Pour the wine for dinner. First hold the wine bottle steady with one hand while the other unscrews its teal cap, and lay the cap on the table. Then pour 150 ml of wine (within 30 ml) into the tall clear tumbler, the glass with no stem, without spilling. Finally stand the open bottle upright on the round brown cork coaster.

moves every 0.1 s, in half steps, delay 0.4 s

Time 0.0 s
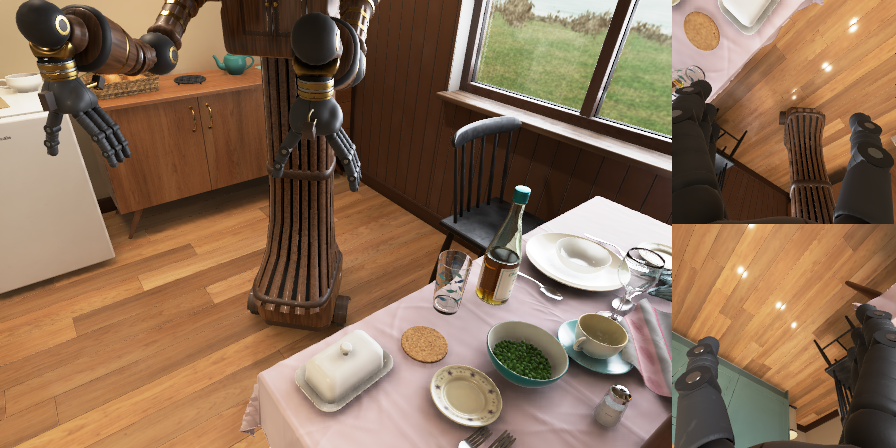C533 R375591445500600500598500482126t500425645i523574647m500574647r477574647e390560524 L492591423500600500402500518126t500576645i523426647m500426647r477426647e506560503

hold
E490506
E465520
E432538
E406552
E397558
E409551
E439535
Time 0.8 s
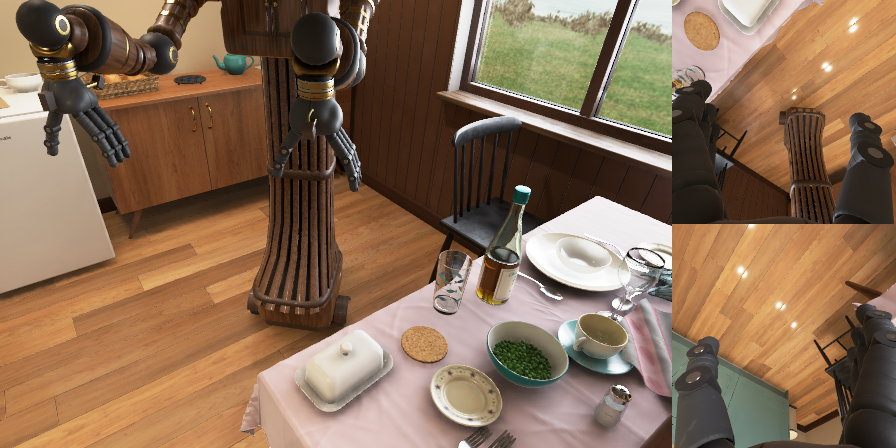C533 R375591445500600500598500482126t500425645i523574647m500574647r477574647e390560524 L492591423500600500402500518126t500576645i523426647m500426647r477426647e506560503

hold
hold
hold
hold
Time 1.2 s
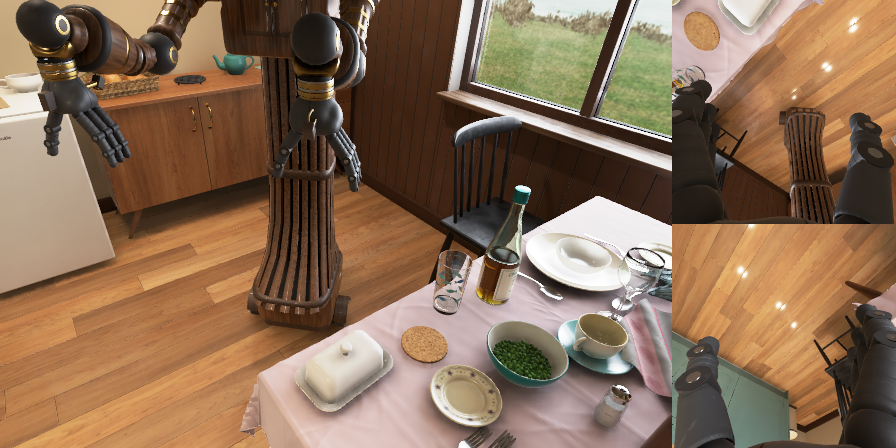C533 R375591445500600500598500482126t500425645i523574647m500574647r477574647e390560524 L492591423500600500402500518126t500576645i523426647m500426647r477426647e506560503

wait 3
R500504500 L500504500
R500516500e500518500 L500516500e500518500
R499530502e500534500 L499530502e500534500
R500542500e500542500 L500542500e500542500
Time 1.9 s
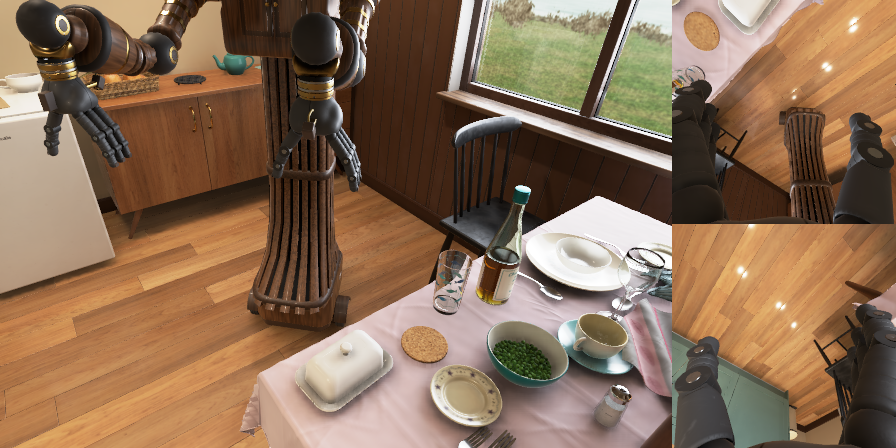C533 R375591445500600500598500482126t500425645i523574647m500574647r477574647e390560524 L492591423500600500402500518126t500576645i523426647m500426647r477426647e506560503

R500550500e501544503 L500550500e501544503
R500550500e501544503 L502550501e501544503
R500542500e500540500 L500542500e500540500
R501536503e500540500 L499536502e500540500
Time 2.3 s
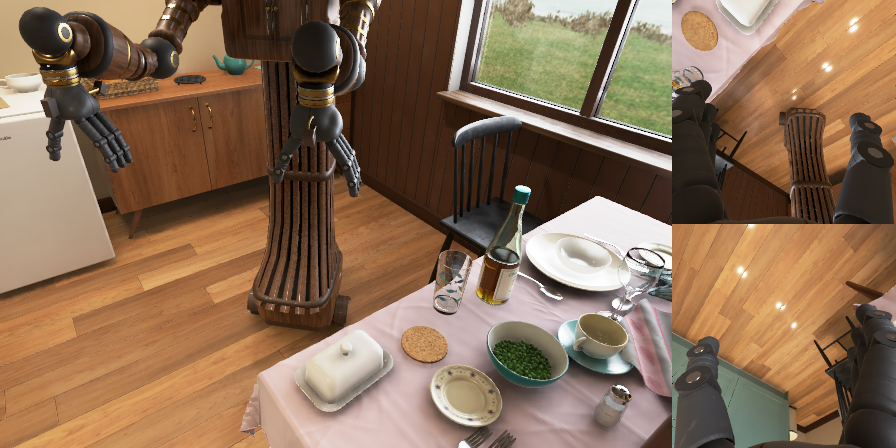C533 R375596445500600500598500482126t500425645i523574647m500574647r477574647e390567525 L492596423500600500402500518126t500576645i523426647m500426647r477426647e506567503

R501536503e500540500 L499536502e500540500
R500538500e500540500 L500538500e500540500
R500540500e500540500 L500538500e500540500
R500538500e500540500 L500538500e500540500
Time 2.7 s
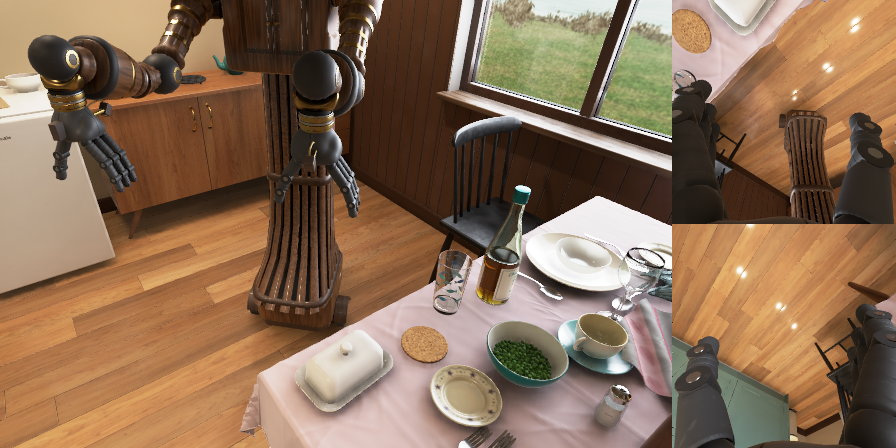C533 R375607444500600500598500482126t500425645i523574647m500574647r477574647e390576525 L492607423500600500402500518126t500576645i523426647m500426647r477426647e506576503

R499538502e500540500 L502538501e500540500
R499538502e500540500 L501538503e500540500
R499532502e500538500 L499532502e500538500
R502520501e499532497 L500522500e499532497
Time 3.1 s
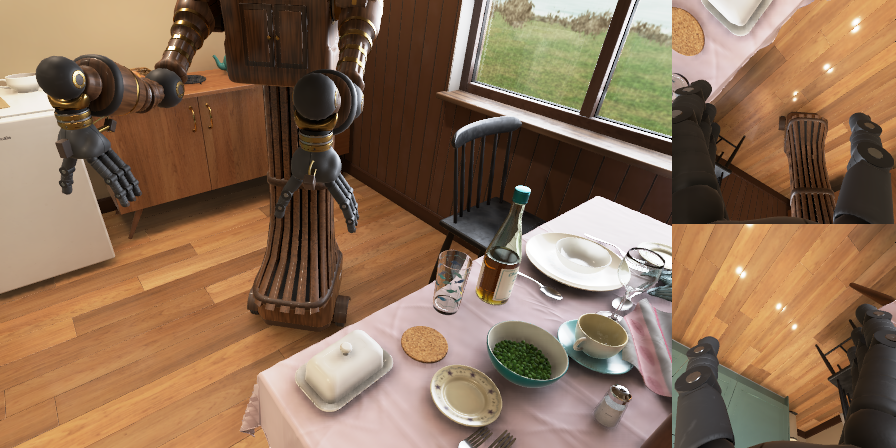C533 R375615444500600500598500482126t500425645i523574647m500574647r477574647e390583525 L492615423500600500402500518126t500576645i523426647m500426647r477426647e506583503

hold
R500500500
L499498502
hold
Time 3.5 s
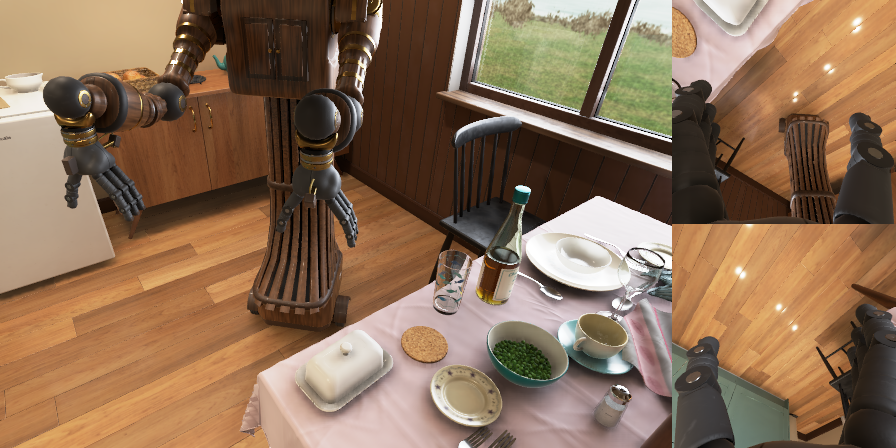C533 R375623445500600500598500482126t500425645i523574647m500574647r477574647e390592525 L492623423500600500402500518126t500576645i523426647m500426647r477426647e506592503

hold
L506508502494500504500t500495500i500505500m500505500r500505500
L514520503484500509500
L533538509471502515500t500495500i500505500m500505500r500505500
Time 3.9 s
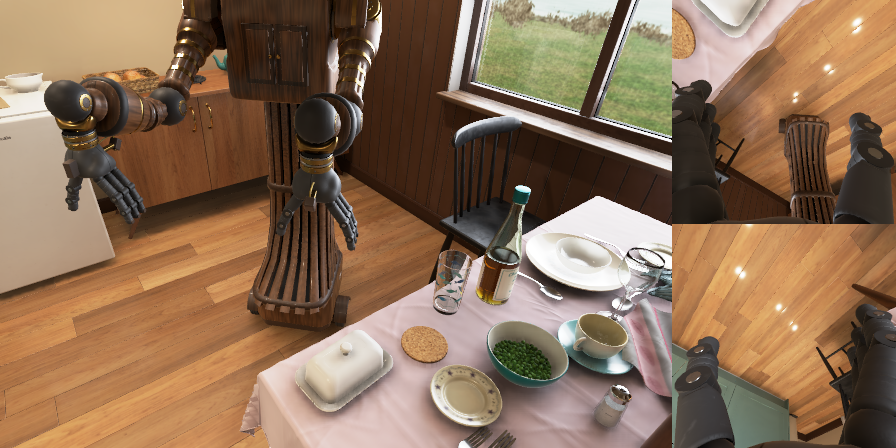C533 R375624444500600500598500482126t500425645i523574647m500574647r477574647e390593524 L492624423500600500402500518126t500576645i523426647m500426647r477426647e506593503

L550552515461502520500t500492502i500503501m500503501r500503501
L559560525457502519500t500499500i500501500m500501500r500501500
L562562535456502516500t500490502i500506501m500506501r500506501
L562562541455504514500t500501500i500501500m500501500r500501500
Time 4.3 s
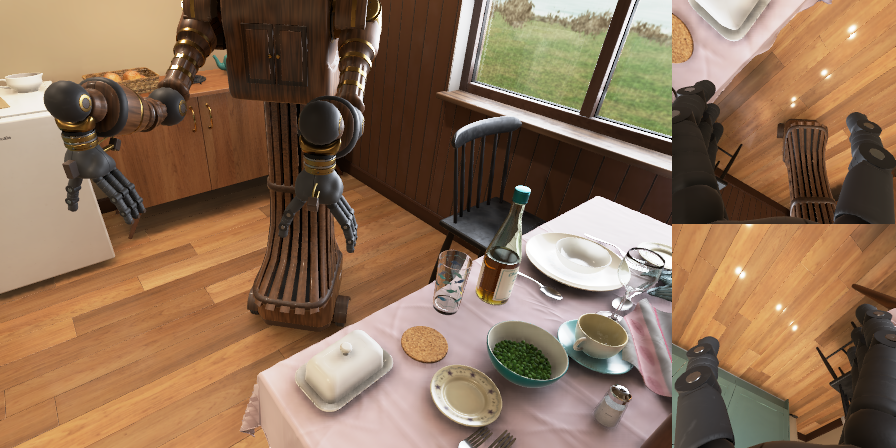C533 R375624444500600500598500482126t500425645i523574647m500574647r477574647e390593524 L493627423495600491402497519123t500571645i523431647m500431647r477431647e512603509

L559558548457504513500t500503498i500498499m500498499r500498499
L557556554460506511500t500505498
L556552558460506511500
L554548563461504514500
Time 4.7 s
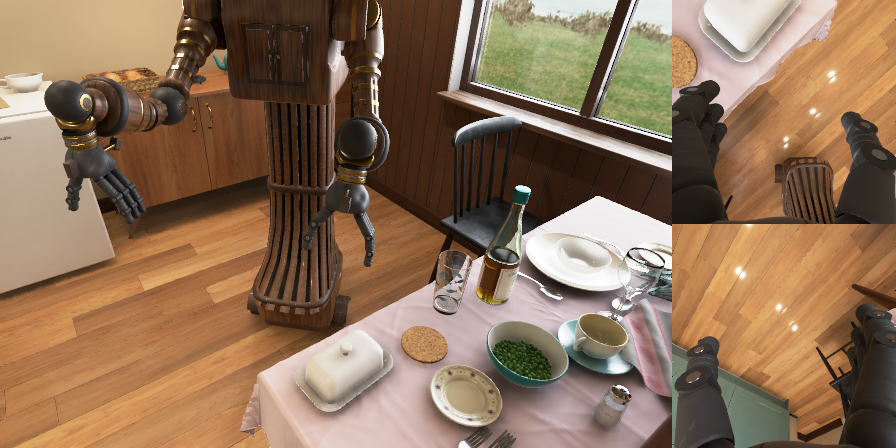C533 R375624444500600500598500482126t500425645i523574647m500574647r477574647e390593524 L505639427483592464403491522115t500567646i523434647m500434647r477434647e527619526

L553544565463502515500
L558538563466500513500
L567532562466496513500
L581528558464492513500
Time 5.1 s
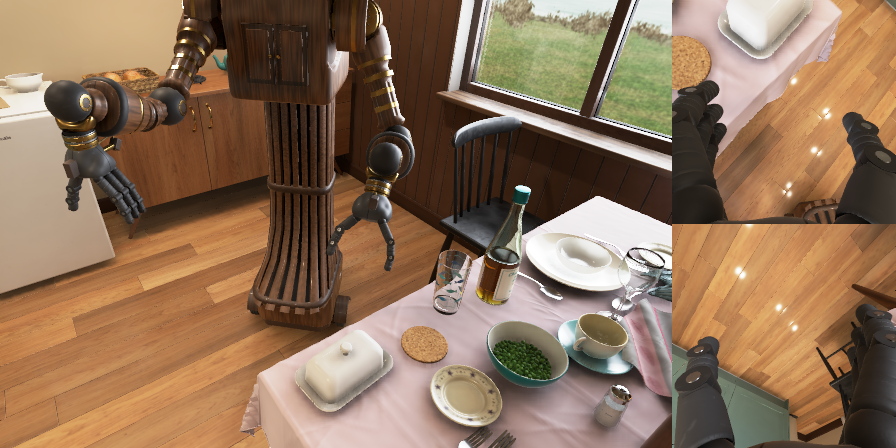C533 R375624445500600500598500482126t500425645i523574647m500574647r477574647e390593524 L517651438474574438405490529119t500569645i523432647m500432647r477432647e552627556

L581522547469490510500
L558512529479492505500
L532504511489494500500
L522502504494494500500
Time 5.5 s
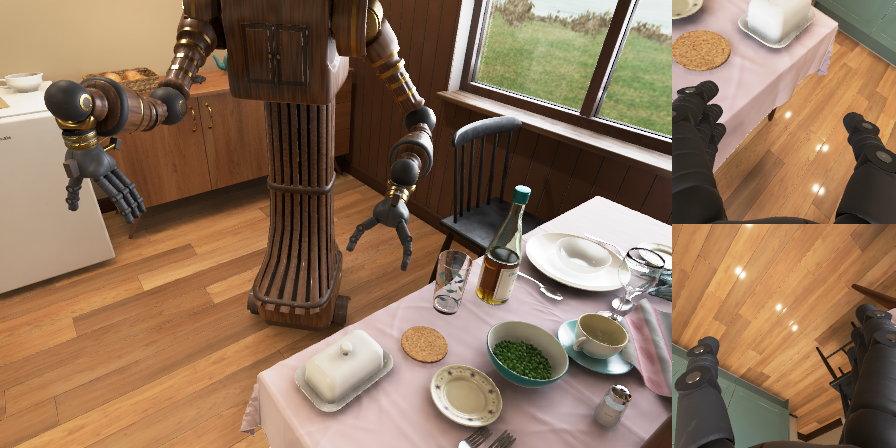C533 R375624445500600500598500482126t500425645i523574647m500574647r477574647e390593524 L530659452467552421406489532120t500569645i523432646m500432646r477432646e573618580

L521504505494496500500
L519502507494498500500
L519502507493496502500
L523504506494494500500
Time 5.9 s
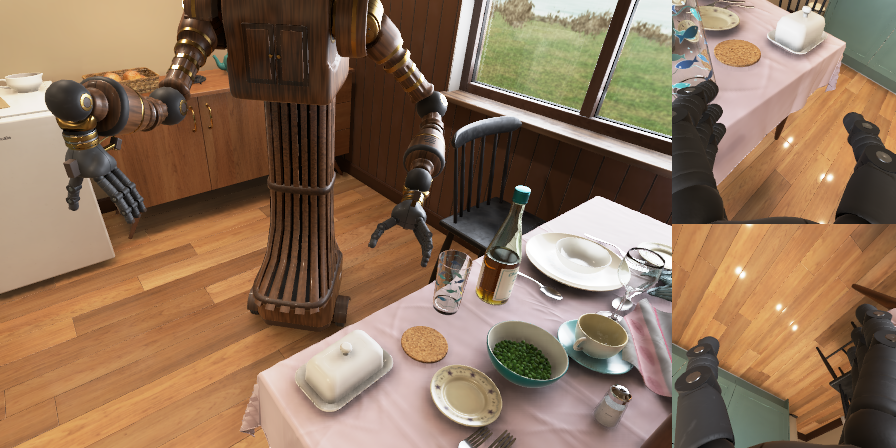C533 R375624445500600500598500482126t500425645i523574647m500574647r477574647e390593524 L544662460470537412405489528120t500569645i523432646m500432646r477432646e582610589

L523502506494494500500
L521500507494494500500
L521500507494494500500
L523500508494496500500
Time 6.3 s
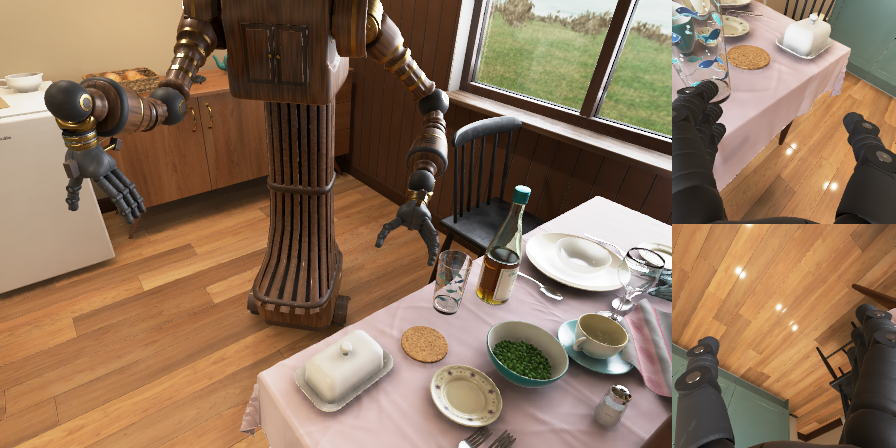C533 R375624445500600500598500482126t500425645i523574647m500574647r477574647e390593524 L548662461472532409404490526120t500569645i523432646m500432646r477432646e583608590

L555500511488488498500
L598500516478478496500
L621498513472472494500
L624494503473468493500
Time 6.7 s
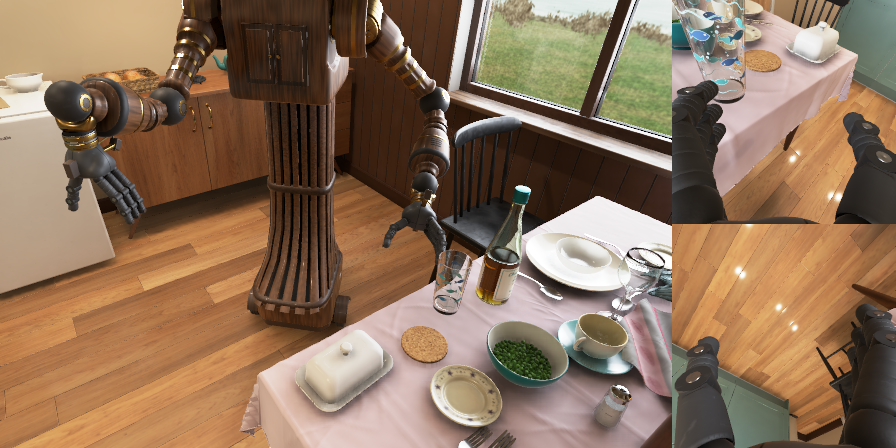C533 R375624445500600500598500482126t500425645i523574647m500574647r477574647e390593524 L553662462475528407403491523120t500569645i523432646m500432646r477432646e584608591

L616490490479466493500
L604488481482466496500
L577490480486472497500
L548494485492482499500
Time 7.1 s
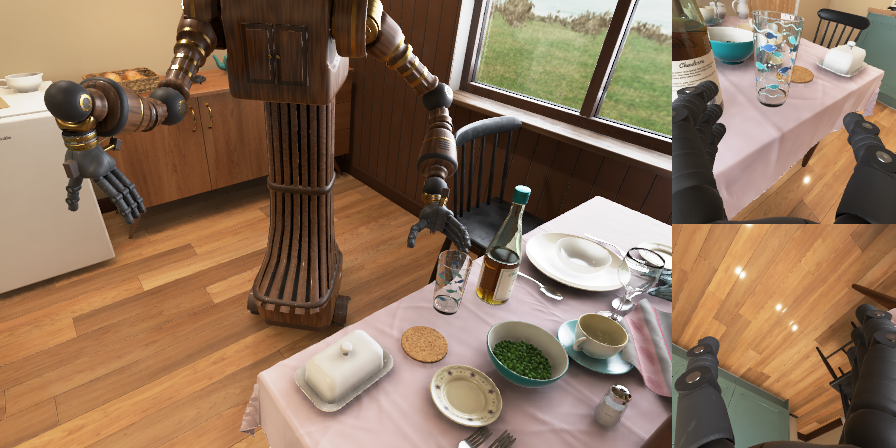C533 R375624445500600500598500482126t500425645i523574647m500574647r477574647e390593524 L575662465492513401400497507120t500569645i523432646m500432646r477432646e586605592

L522496491496490499500
hold
L501498498
hold
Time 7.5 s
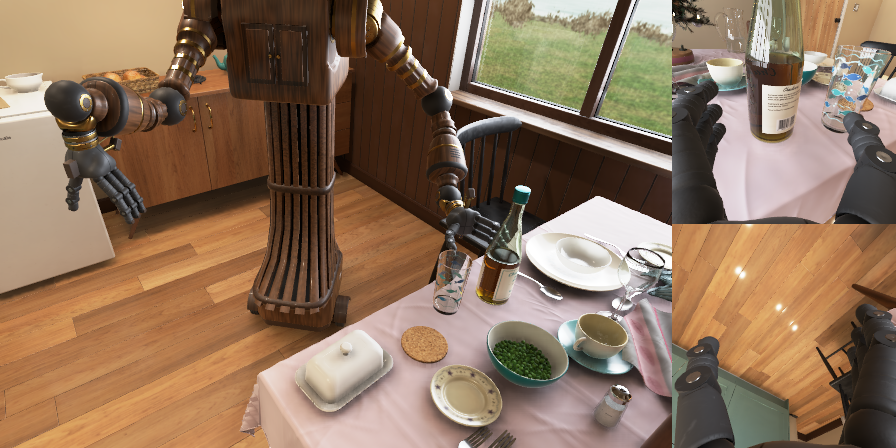C533 R375624444500600500598500482126t500425645i523574647m500574647r477574647e390593524 L596659461514501401401500486120t500569645i523432646m500432646r477432646e585608587

L500500500
hold
L499498497t500494500i500506500m500506500r500506500
L500496489
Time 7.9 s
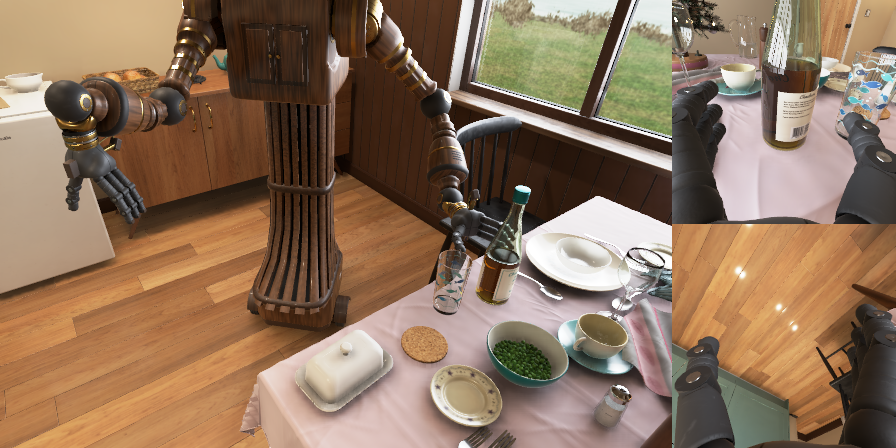C533 R375624445500600500598500482126t500425645i523574647m500574647r477574647e390593524 L598659460517500401401500483120t500569645i523432646m500432646r477432646e584608587

L499492478t500495500i500505500m500505500r500505500
L500488464i500505500m500505500r500505500
L502488452t500499500i500505500m500505500r500505500
L505492451t500498500i500505500m500505500r500505500
L506496453t500497500i500505500m500505500r500505500
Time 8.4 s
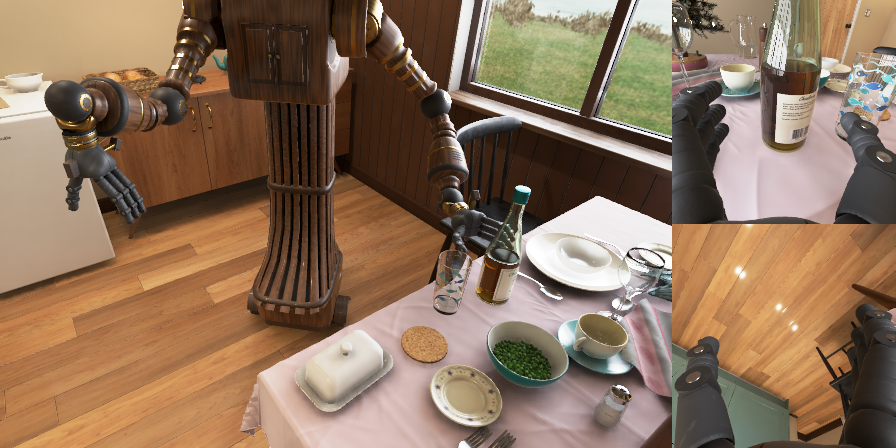C533 R375624445500600500598500482126t500425645i523574647m500574647r477574647e390593524 L598659459517500401401500483111t500565645i523437647m500437647r477437647e584608586

L506496458t500496500i500505500m500505500r500505500
L506498466t500496500i500505500m500505500r500505500
L504500476t500496500i500506500m500506500r500506500
L503500486t500496500i500506500m500506500r500506500
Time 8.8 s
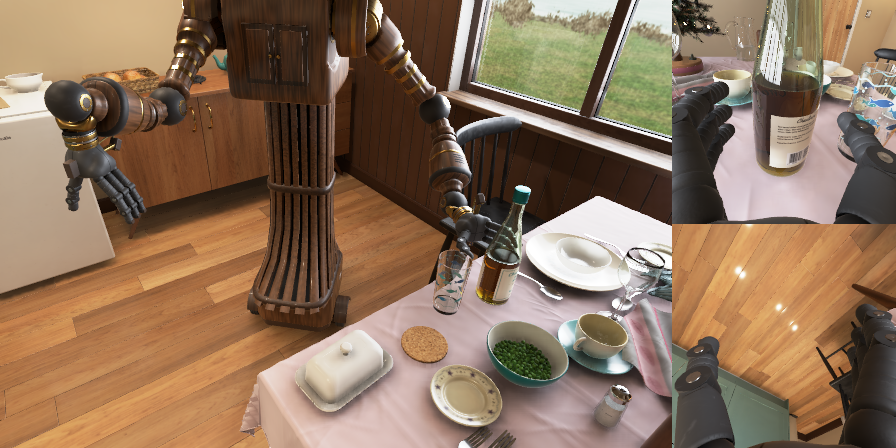C533 R375624444500600500598500482126t500425645i523574647m500574647r477574647e390593524 L598656448517500401401500483102t500563645i523443646m500443646r477443646e581612578

Lt500496500i500506500m500506500r500506500
Lt500495500i500506500m500506500r500506500
Lt500495500i500505500m500505500r500505500
Lt500495500i500505500m500505500r500505500
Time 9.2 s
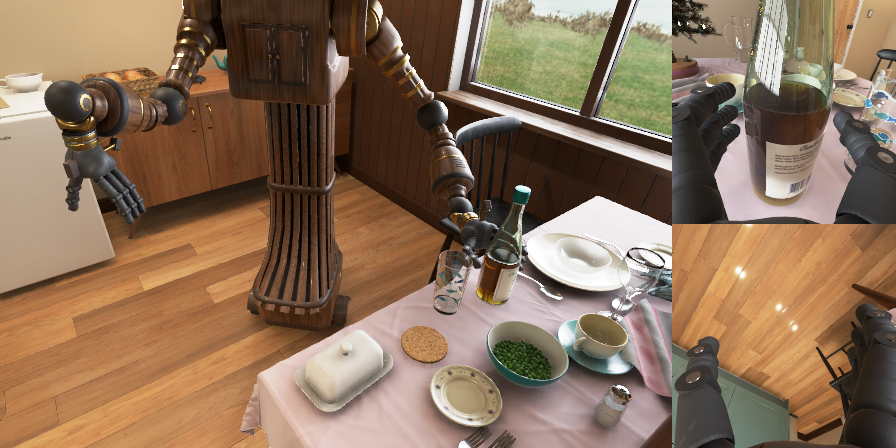C533 R375624445500600500598500482126t500425645i523574647m500574647r477574647e390593524 L599656442517500401401500483093t500559645i523448646m500448646r477448646e579613573

Lt500495500i500505500m500505500r500505500
Lt500494500i500501500m500501500r500505500
Lt500494500r500500501
Li500502500m500502500r500502500
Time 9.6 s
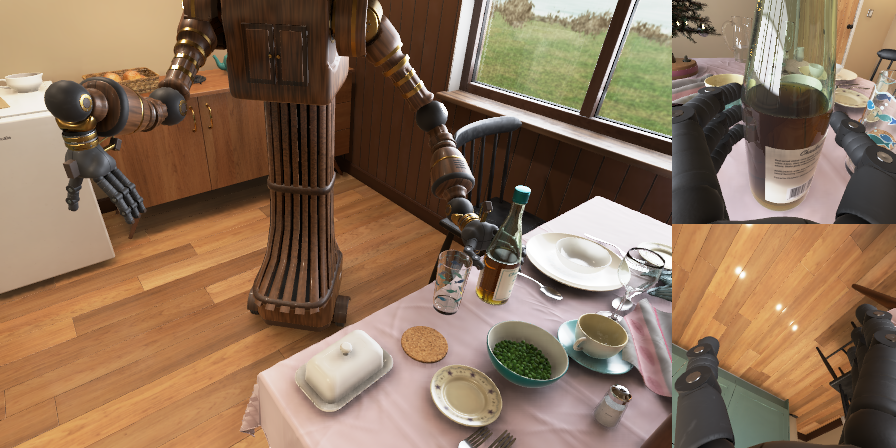C533 R375624445500600500598500482126t500425645i523574647m500574647r477574647e390593524 L600656441517500401401500483080t500554645i523455646m500456646r477456646e579614572

Lt500482499i500510500m500510500r500510500
Lt500469495i500518498m500518498r500518497
Lt500463492i500521497m500521497r500521497
Lr500519497
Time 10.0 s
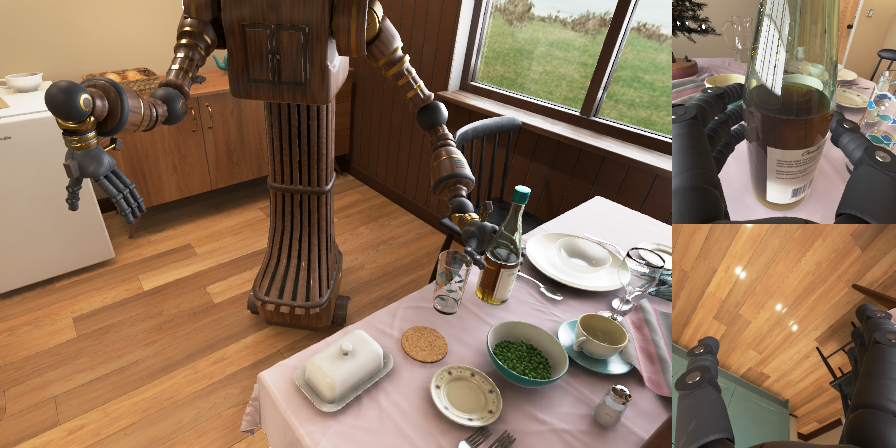C533 R375624445500600500598500482126t500425645i523574647m500574647r477574647e390593524 L600656441517500401401501483076t500550645i523457646m500457646r477457647e579614572

Lt500462492i500521497m500521497r500521497
hold
hold
R504504495496506494500t500505500i500495500m500495500r500495500 L500490500
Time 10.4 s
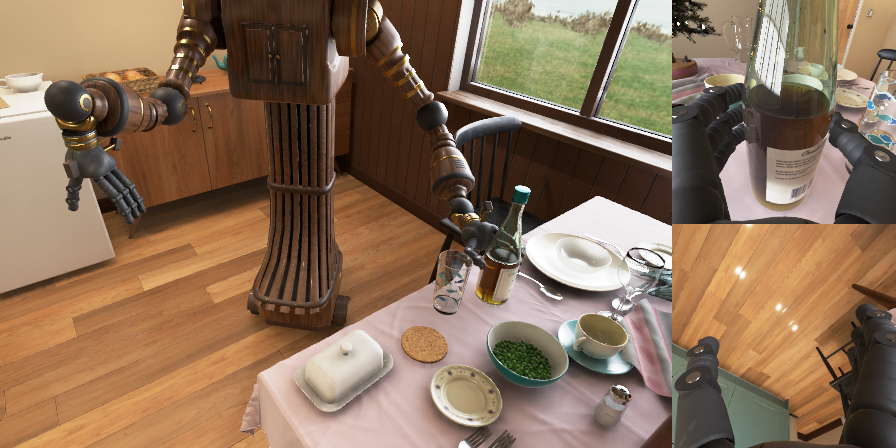C533 R375624445500600500598500482126t500425645i523574647m500574647r477574647e390593524 L600656441517500401401501483071t500548645i523459646m500459646r477459647e579614572

R510510489494512487500 L500480500
R516514484492524476500i500496500m500496500r500496500 L499458504
R524514485490536463500t500503501 L490438511498502499500
R529510495495542454500t500512503i500494502m500494502r500494502 L468440542499508497500
R534504501501544449500t500503501i500499500m500499500r500499500 L443458571499512497500
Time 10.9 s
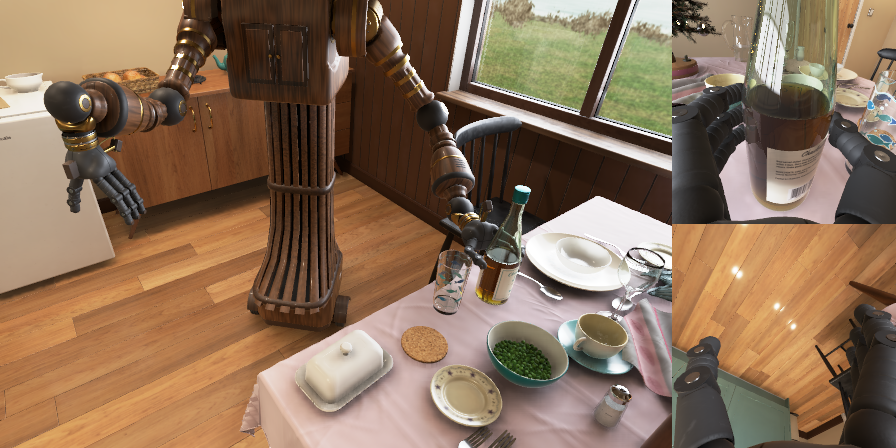C533 R377626443505600498597495478123t500429645i523569647m500569647r477569647e389594525 L600656441517501401401500483071t500548645i523459646m500459646r477459647e580613573

R538496507505546449500t500509502i500495501m500495501r500495501 L418476577499516497500
R540492514510544446500t500498499i500501499m500501499r500501499 L400484562500518500500
R539492516513542445500t500495498i500503499m500503499r500503499 L388484541501518503500
R536492517517542447500 L381480524501520503500
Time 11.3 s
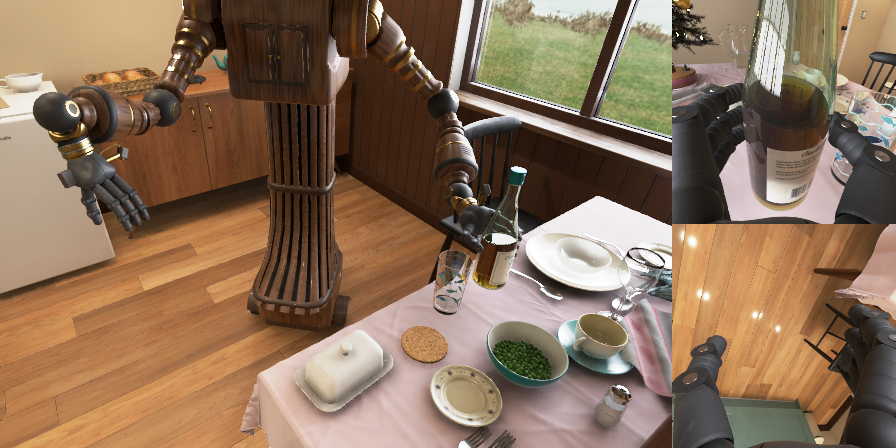C533 R383628440530595490583469454114t500434647i523566648m500566648r477566648e385595527 L595646447513500401401501487071t500548645i523459646m500459646r477459647e587605579

R539492516517540447500 L378474508499522502500
R542492515517540445500 L378470497499522502500
R542492515517540445500 L380466485499522502500
R540492512515540444500 L383462478497524501500
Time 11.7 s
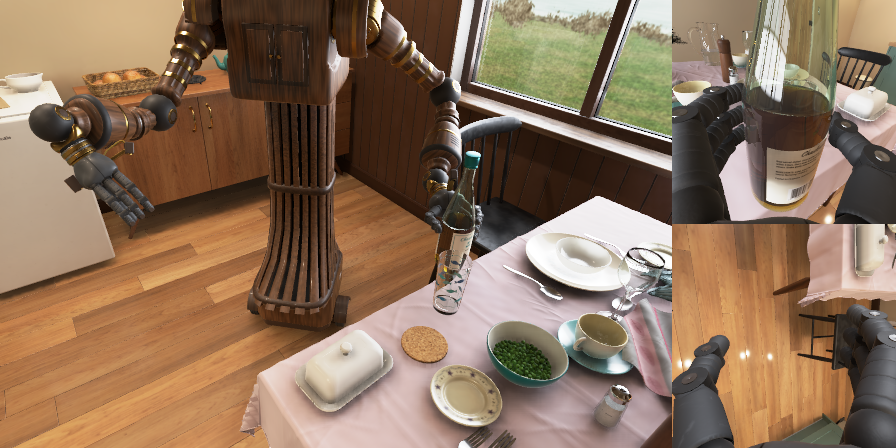C533 R394626443563575481540447425117t500432646i523567647m500567647r477567647e378603535 L569643460498502400400501502071t500548645i523459646m500459646r477459647e590601591

R537494511515538444500 L383460472497526501500
R535494510515538444500 L384460468498526499500
R535492510515538444500 L385458464498526499500
R534490512518536443500 L385460464500526500500
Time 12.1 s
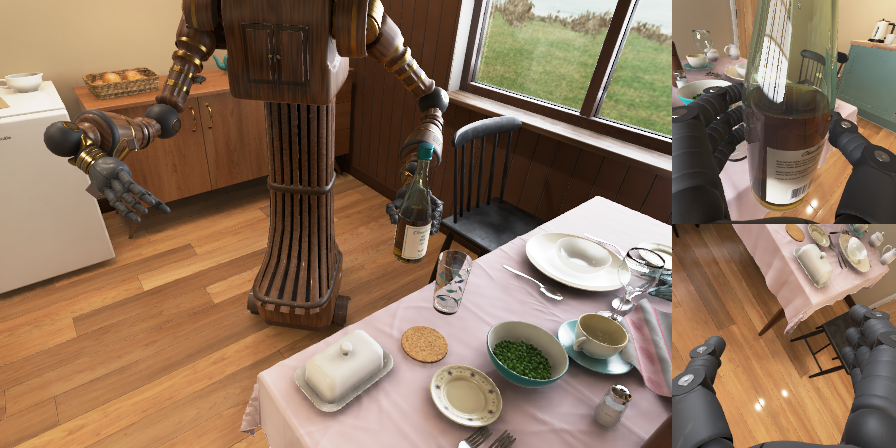C533 R403624445579552469499450414119t500431645i523568647m500568647r477568647e377610543 L546638458484502401401499516071t500548645i523459646m500459646r477459647e583608593

R532490511517530445500 L385460464500528500500
R528492512515526452500 L385460466498532499500
R520494509510518465500 L382462467498534499500
R514496507506510477500 L382466469500534500500
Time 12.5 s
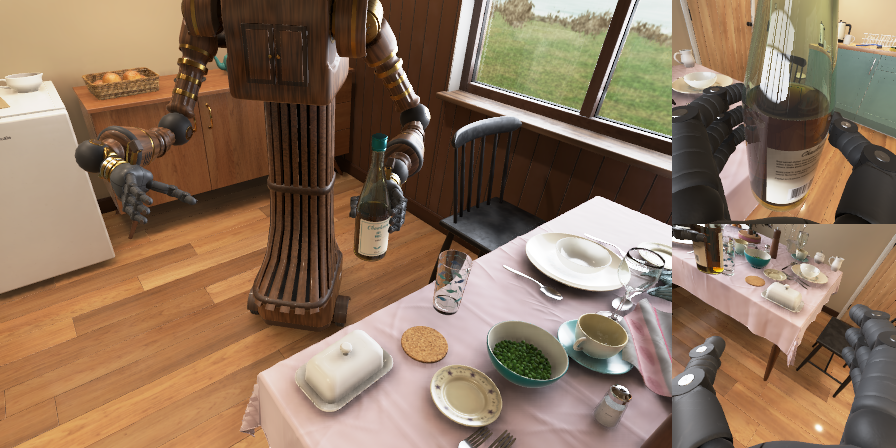C533 R411621446582518446451476416120t500431645i523568647m500568647r477568647e382624561 L518630450464501407407500536071t500548645i523459646m500459646r477459647e564623586

R507496505502506488500 L381468471501536503500
L380470475501538503500
L378470478499540502500
L378472480499540502500
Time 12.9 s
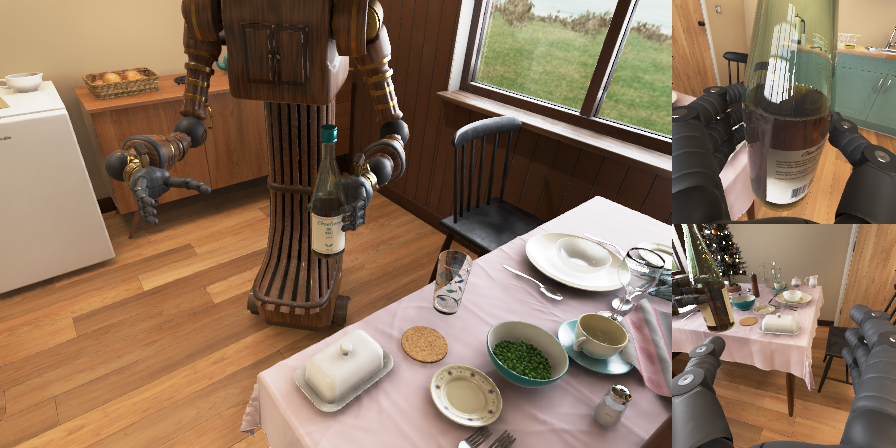C533 R416620448577501436436499423120t500431645i523568647m500568647r477568647e389629569 L492624443443501418418501557071t500548645i523459646m500459646r477459647e546632574

L378472480501540504500
L379472481501540503500
L385470483500536500500
R501498503 L395468484498532499500
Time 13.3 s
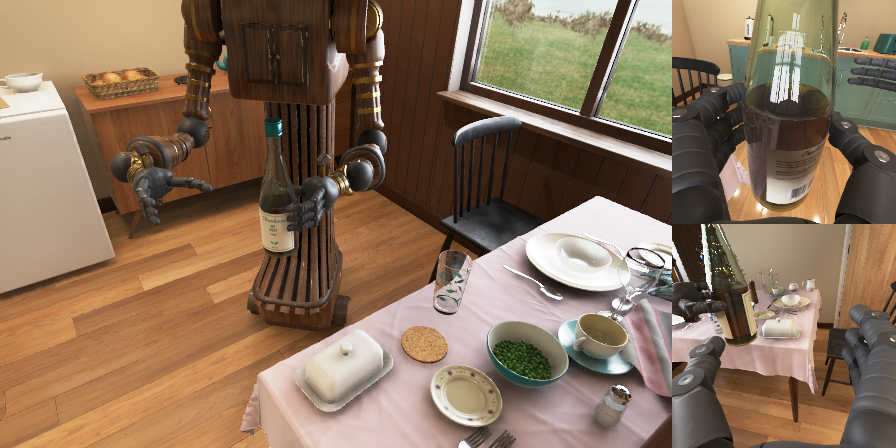C533 R416620448576500435435500424120t500431645i523568647m500568647r477568647e389629570 L469620438424501435435500576071t500548645i523459646m500459646r477459647e532633562

L424472488498524499500
L451478494500514500500
L477484500
L491488501500502500500
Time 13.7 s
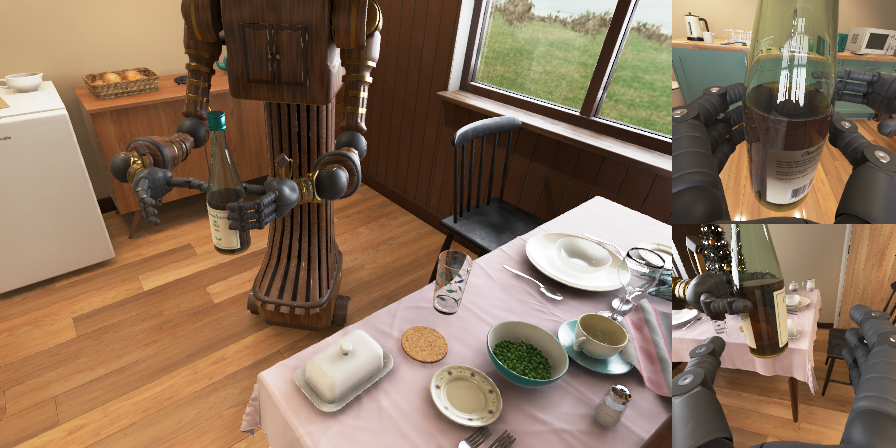C533 R416620448576500435435500424120t500431645i523568647m500568647r477568647e389629570 L441615434408500460460500592071t500548645i523459646m500459646r477459647e511627541

hold
L499492504
hold
hold
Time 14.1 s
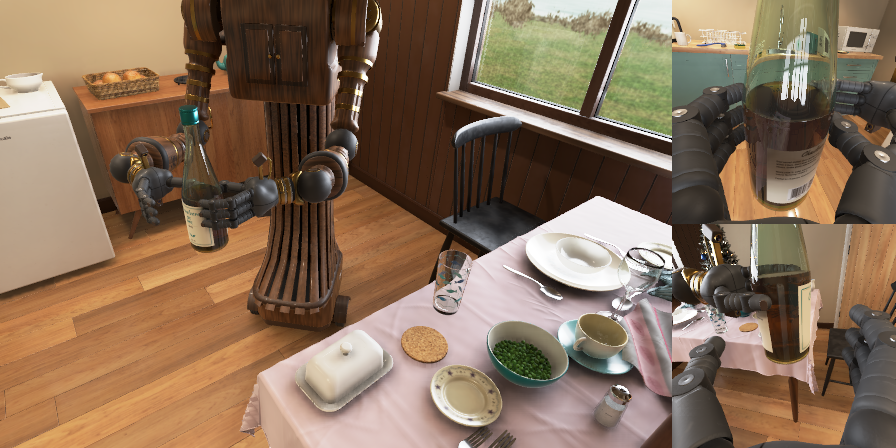C533 R416620448576500435435500424120t500431645i523568647m500568647r477568647e389629570 L435613433406500466466500594071t500548645i523459646m500459646r477459647e507624536

hold
R501496504
R502494505 L501490504
hold
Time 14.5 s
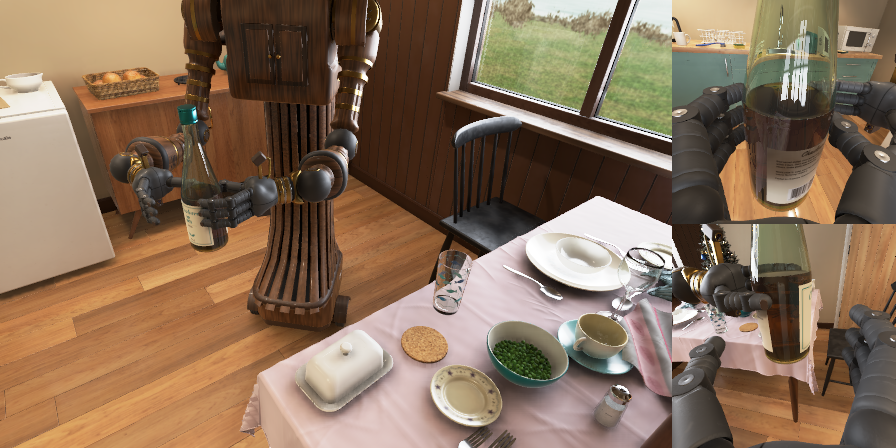C533 R416620448576500435435500424120t500431645i523568647m500568647r477568647e389629570 L435613433406500466466500594071t500548645i523459646m500459646r477459647e507624536

hold
hold
R508498496t500505500i500496500m500496500r500496500
R517498489
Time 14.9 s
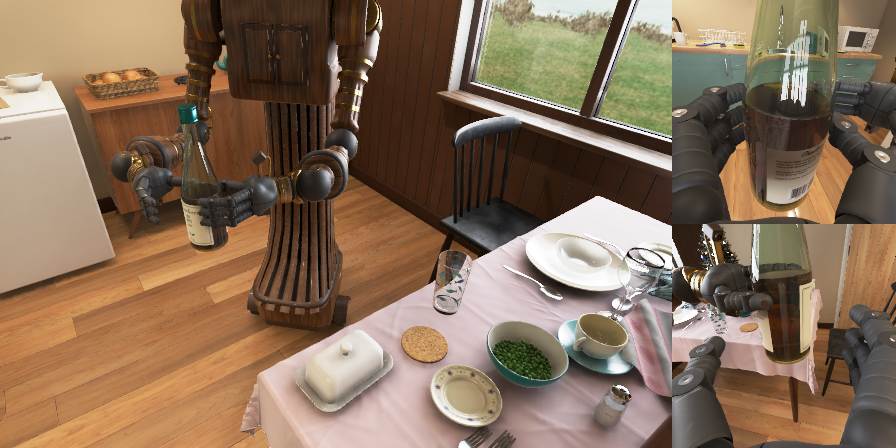C533 R417619448576500435435500424120t500431645i523568647m500568647r477568647e389629570 L435613433406500466466500594071t500548645i523459646m500459646r477459647e506624537

R529496478497500501500i500496500m500496500r500496500
R540498470i500496500m500496500r500496500
R543498468499500502500t500502500i500496500m500496500r500496500
R540496470499500502500i500496500m500496500r500496500
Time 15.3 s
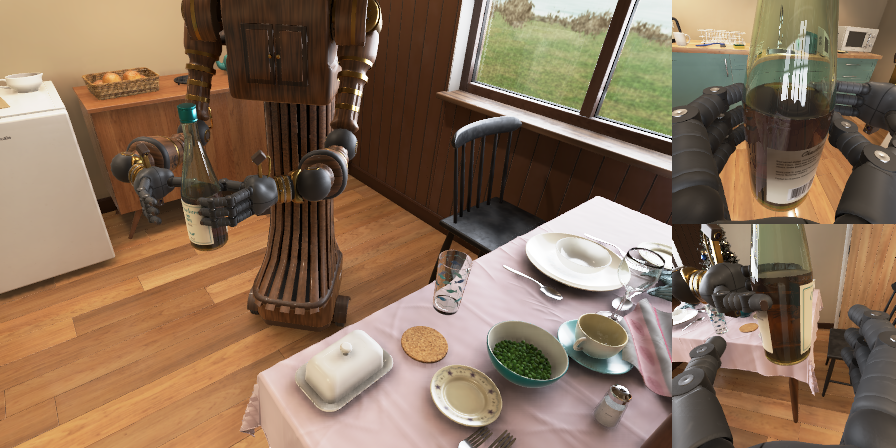C533 R418620447576500435435500424115t500433645i523566647m500566647r477566647e390629569 L435613433406500466466500594071t500548645i523459646m500459646r477459647e506624537

R537498473t500503500i500496500m500496500r500496500
R532498475i500496500m500496500r500496500
R523496483t500503500i500496500m500496500r500496500
R514496490t500503500i500496500m500496500r500496500
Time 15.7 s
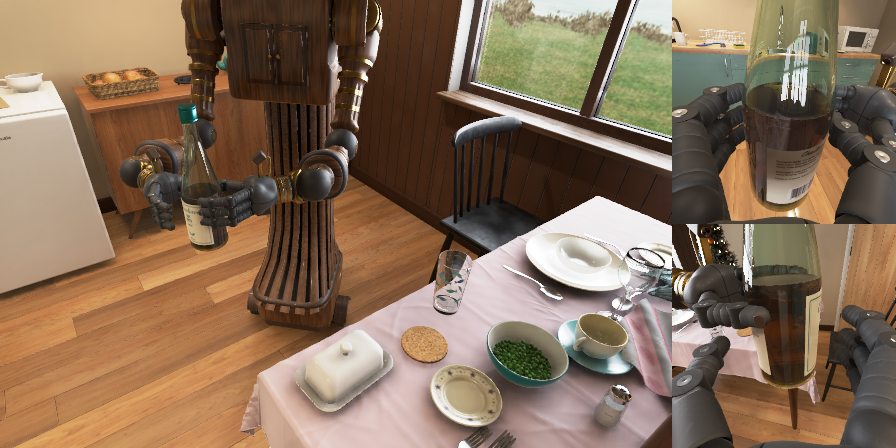C533 R427619439576500435435498424106t500437646i523560647m500560647r477560647e398627562 L435613433406500466466500594071t500548645i523459646m500459646r477459647e506624537

R507498498t500503500i500496500m500496500r500496500
Rt500503499i500496500m500496500r500496500
Rt500504499i500496500m500496500r500496500
Ri500496500m500496500r500496500
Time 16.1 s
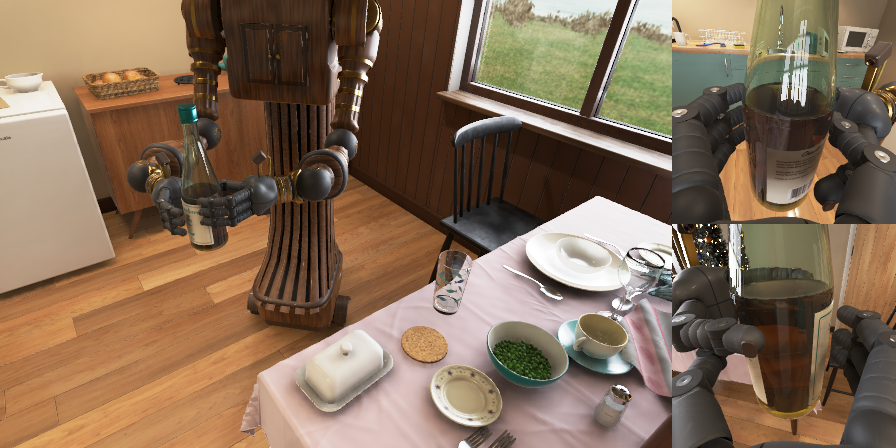C533 R432620435576500435435498424098t500440646i523556647m500556647r477556647e402625557 L435613433406500466466500594071t500548645i523459646m500459646r477459647e506624537

Rt500504500i500495500m500495500r500495500
Rt500504500i500495500m500495500r500495500
Rt500504500i500495500m500495500r500495500
Rt500504500i500500499m500495500r500495500
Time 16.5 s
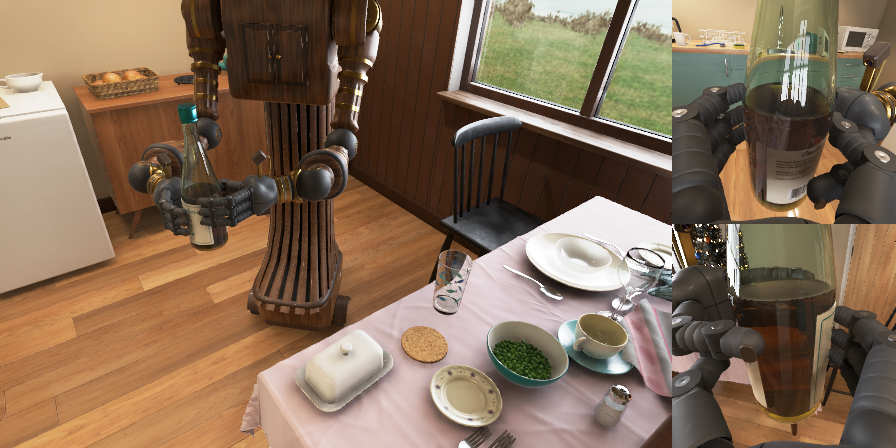C533 R433620435576500435435498424090t500444645i523551647m500551647r477551647e402625557 L435613433406500466466500594071t500548645i523459646m500459646r477459647e506624537

Rt500504500i500501500m500501500r500495500
Rt500505500m500501500r500501500
Rt500505500r500501500
Rt500505500
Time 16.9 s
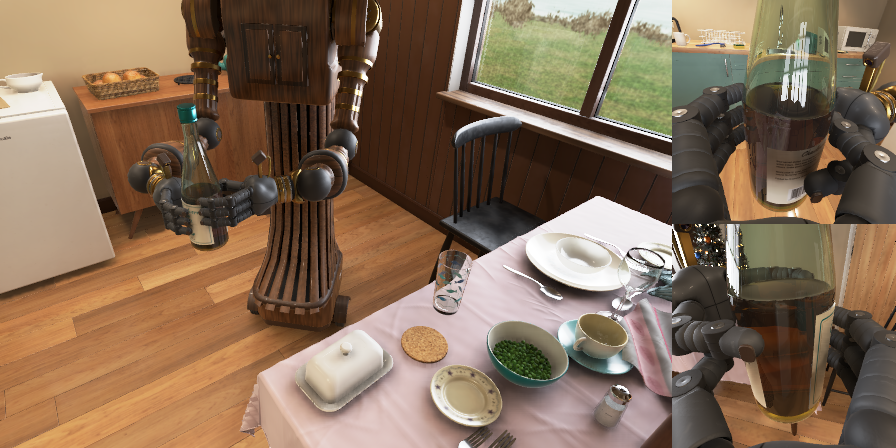C533 R433620434576500435435498424081t500448645i523548647m500547647r477546647e402625557 L435613433406500466466500594071t500548645i523459646m500459646r477459647e507624537

hold
Rt500503500
Rt500503500i500497500m500497500r500497500
Rt500517499i500490500m500490500r500490500
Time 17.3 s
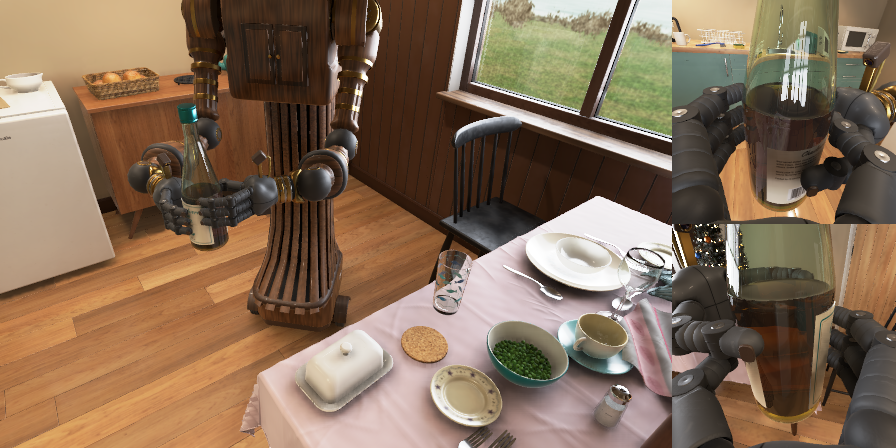C533 R433620435576500435435498424078t500453645i523549647m500548647r477547647e402625557 L435613433406500466466500594071t500548645i523459646m500459646r477459647e507624537

Rt500530494i500483499m500482499r500482499
Rt500534492i500481499m500480498r500480498
Rt500535491i500479498m500478497r500478497
Rt500535491i500478498
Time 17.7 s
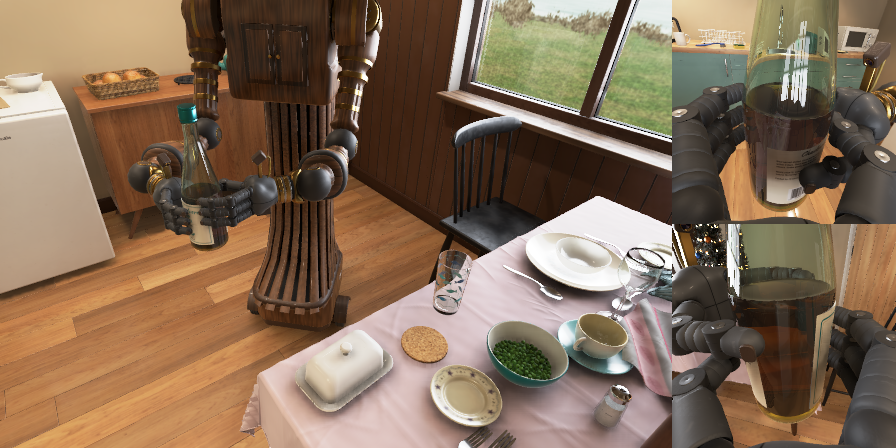C533 R433620435576500435435498424076t500454645i523548647m500547647r477547647e402625557 L435613433406500466466500594071t500548645i523459646m500459646r477459647e506624537

Rr500478497
Ri500479498
hold
hold
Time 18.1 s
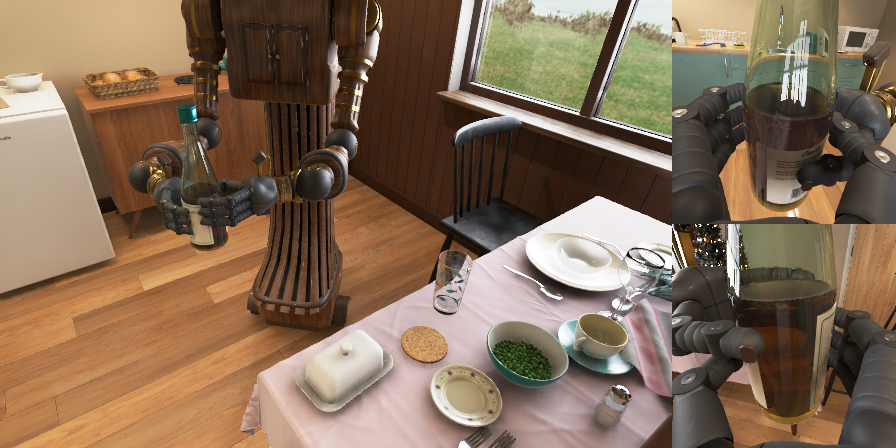C533 R433620434576500435435498424071t500457645i523546647m500546647r477545647e402625557 L435613433406500466466500594071t500548645i523459646m500459646r477459647e506624537

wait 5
L501496503t500480498i500511499m500511499r500511499
Lt500501500i500501500m500501500r500501500
Lt500501500i500499500m500499500r500499500
Lt500502500i500497500m500497500r500497500
Lt500502500i500495500m500496500r500496500
Lt500506500i500489500m500490500r500490500
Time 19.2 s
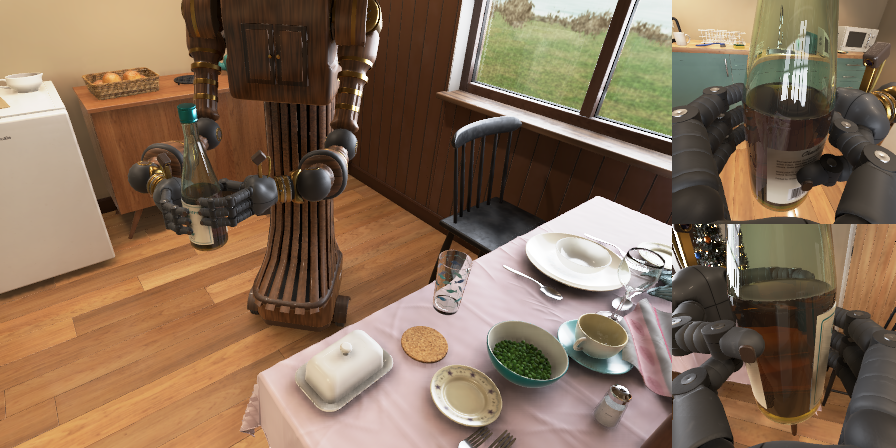C533 R433620435576500435435498424071t500457645i523546647m500546647r477545647e402625557 L435613433406500466466500594072t500549645i523459646m500459646r477459647e506624537

Lt500508500i500490500m500490500r500489500
Lt500505500r500492500
Lt500501500
Lt500498500
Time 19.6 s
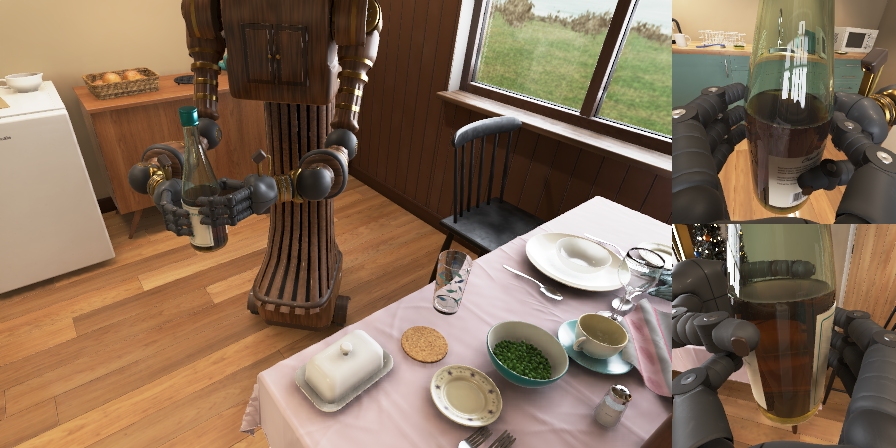C533 R433621435576500435435499424071t500457645i523546647m500546647r477545647e402625557 L435612433406500466466500594079t500552645i523455647m500455647r477456647e506624536

hold
hold
hold
hold
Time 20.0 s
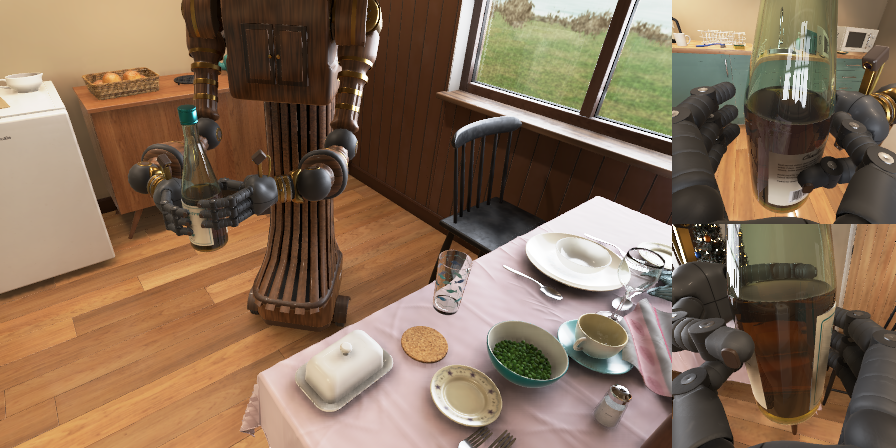C533 R433620435576500435435498424071t500457645i523546647m500546647r477545647e402625557 L435612433406500466466500594092t500557645i523447647m500447647r477447647e506624537

hold
hold
L505498504
L512498508
L525498513
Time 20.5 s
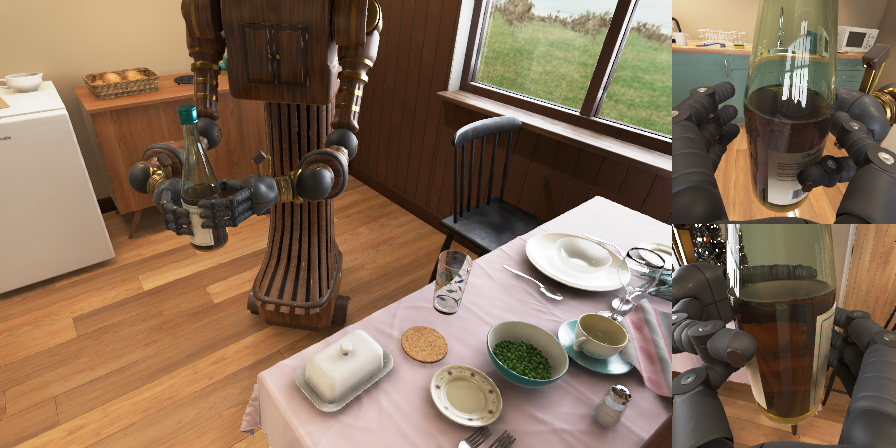C533 R433620435576500435435498424071t500457645i523546647m500546647r477545647e402625557 L435613433406500466466500594091t500555645i523447647m500447647r477446647e507624537

L541496516
L552494520494504500500
L558492521487506495500
L552482514470514489500
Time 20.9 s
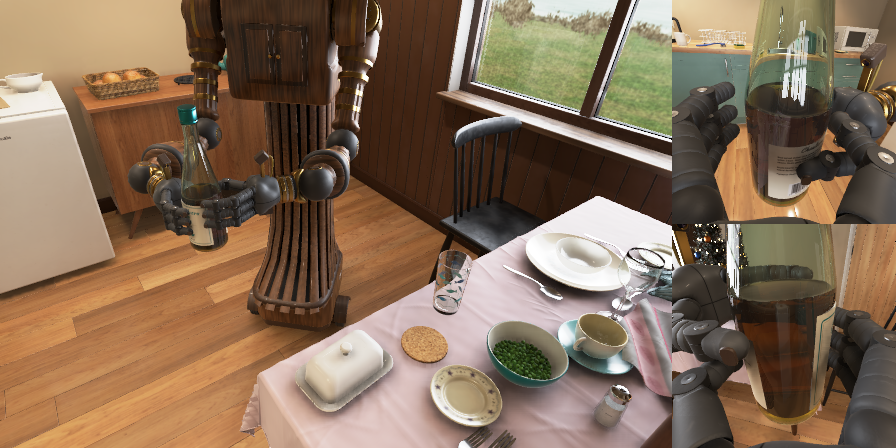C533 R433620435576500435435498424071t500457645i523546647m500546647r477545647e402625557 L437613434406500466466500594091t500555645i523447647m500447647r477446647e507625537

L536470506445526481500
R496494499499498502500 L522462499428532475500
R492494493501498504500 L510462495424536475500
R484494486500496511500 L503462492424536475500
